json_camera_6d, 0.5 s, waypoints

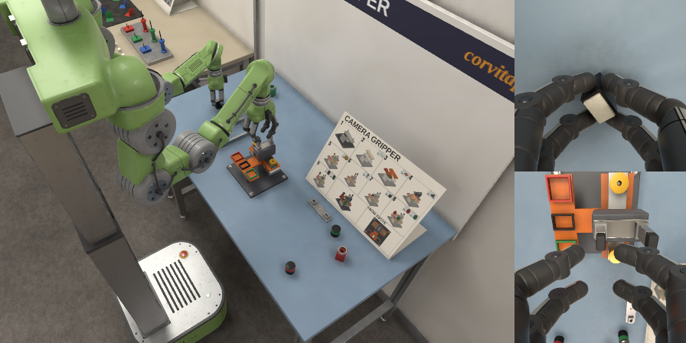R 13 -126 1351, 1 65 76, 83 -43 35, 24, tips 19 -20 146, 18 20 146, -18 19 147, -18 -20 146. L -174 -313 1753, 1 64 77, -6 -76 64, 4, tips 18 8 147, 18 -12 147, -18 -9 147, -18 11 147. Base. Camera 1174, -1 -64 -77
{"right": {"position": [0.013, -0.126, 1.351], "rotation": [-0.554, -0.632, 0.543, 0.833, -0.427, 0.352], "gripper": 0.024, "thumb": [0.019, -0.020, 0.146], "index": [0.018, 0.020, 0.146], "middle": [-0.018, 0.019, 0.147], "ring": [-0.018, -0.020, 0.146]}, "left": {"position": [-0.174, -0.313, 1.753], "rotation": [-0.998, 0.049, -0.028, -0.055, -0.764, 0.643], "gripper": 0.004, "thumb": [0.018, 0.008, 0.147], "index": [0.018, -0.012, 0.147], "middle": [-0.018, -0.009, 0.147], "ring": [-0.018, 0.011, 0.147]}, "base": [0.000, 0.000, 0.000]}

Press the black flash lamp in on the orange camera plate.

{"right": {"position": [0.013, -0.127, 1.351], "rotation": [-0.553, -0.632, 0.543, 0.833, -0.427, 0.352], "gripper": 0.024, "thumb": [0.019, -0.020, 0.146], "index": [0.018, 0.020, 0.147], "middle": [-0.018, 0.020, 0.147], "ring": [-0.018, -0.020, 0.146]}, "left": {"position": [-0.174, -0.313, 1.753], "rotation": [-0.998, 0.049, -0.027, -0.055, -0.763, 0.643], "gripper": 0.000, "thumb": [0.018, -0.015, 0.134], "index": [0.018, 0.022, 0.127], "middle": [-0.018, 0.023, 0.127], "ring": [-0.018, -0.022, 0.126]}, "base": [0.000, 0.000, 0.000]}
